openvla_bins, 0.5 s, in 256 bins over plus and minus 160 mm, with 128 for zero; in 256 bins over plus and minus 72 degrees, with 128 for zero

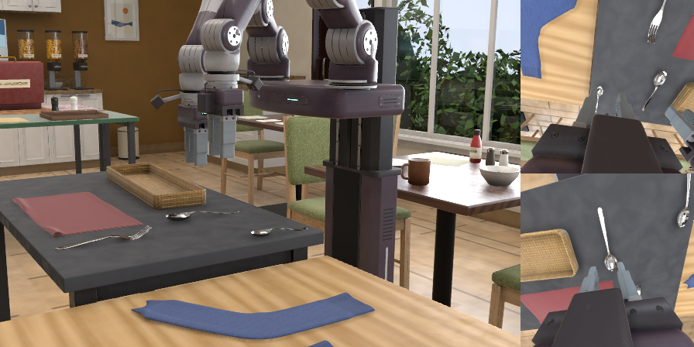R -147 -34 1460, -1 98 19, 52 16 -84, 36. L -77 -46 1271, -1 98 18, -53 -16 84, 36. Base. Camera 372, 0 -98 -18

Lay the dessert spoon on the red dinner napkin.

128 137 130 128 128 128 97 128 137 130 128 128 128 97 128 128 128
